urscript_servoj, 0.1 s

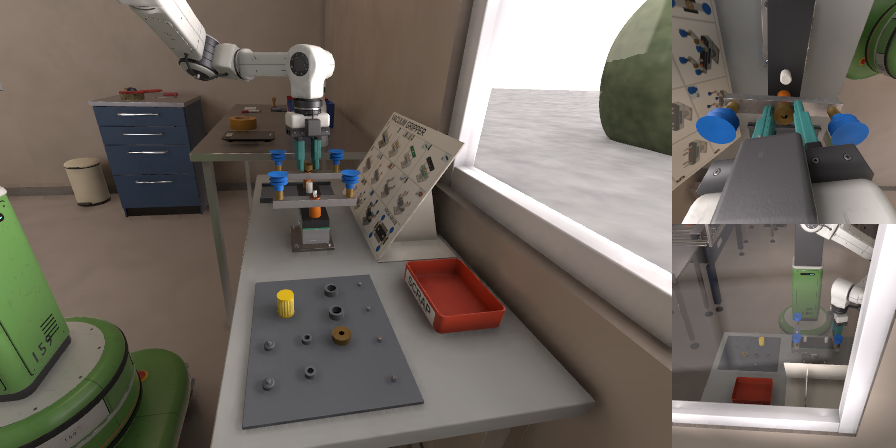R joints -89 65 103 120 -62 -92 42, 630 126 166, 0 0 -100, -97 -25 0, 29. Torso joints 561. Base. Camera 564 -649 395, 16 88 -45, 99 -16 3
servoj([-1.5565, 1.1359, 1.8009, 2.0916, -1.0832, -1.6033, 0.7377])
rq_move(177)
set_torso([0.561])
set_base([0.000, 0.000, 0.0000])

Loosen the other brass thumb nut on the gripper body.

servoj([-1.5900, 1.0436, 1.7487, 2.0957, -1.0303, -1.6929, 0.3335])
rq_move(255)
set_base([0.000, 0.000, 0.0001])
